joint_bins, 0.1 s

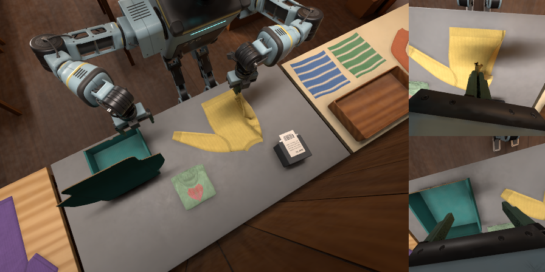R joints 22 103 15 118 104 -90 30, 391 -446 196, 0 0 -100, 0 100 0, 110. L joints 130 14 -86 100 100 -95 77, 441 -2 203, 0 0 -100, 17 98 0, 3. Torso joints 371. Base. Camera 783 -379 956, -28 18 -94, 49 87 2

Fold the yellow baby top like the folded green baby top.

128 128 128 128 128 128 128 255 128 122 125 123 128 131 133 0 128 128 128 128
